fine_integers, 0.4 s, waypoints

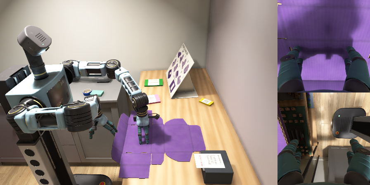R 298 -7 882, 9 1 -100, -100 -1 -9, 112, tips 19 -71 128, 19 72 128, -19 72 128, -19 -71 128. L 523 17 864, 2 0 -100, 2 -100 0, 112, tips 19 66 131, 19 -66 131, -19 -67 131, -19 67 131. Base. Camera 643 -847 1643, -13 85 -51, 99 9 -9
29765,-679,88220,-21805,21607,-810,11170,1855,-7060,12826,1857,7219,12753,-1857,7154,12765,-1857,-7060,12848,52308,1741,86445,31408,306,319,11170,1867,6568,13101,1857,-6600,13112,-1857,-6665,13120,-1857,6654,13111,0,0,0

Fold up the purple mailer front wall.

35749,-879,90998,-21498,21232,2614,7895,1845,-4762,13422,1857,3435,13495,-1857,3456,13504,-1857,-3326,13566,52287,1792,85265,31381,308,302,10058,1768,6373,13200,1857,-6186,13290,-1857,-5733,13480,-1857,6314,13168,7,1,1
